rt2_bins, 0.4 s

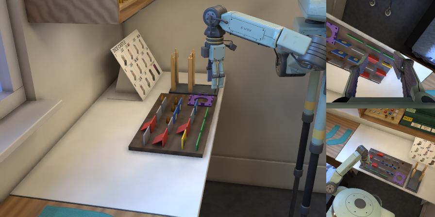R 527 230 252, 0 0 -100, -47 88 0, 65. Base. Camera 410 1566 770, 21 -88 -43, -98 -22 -3

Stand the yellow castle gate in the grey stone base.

0 150 149 95 127 129 188 224 128 128 128
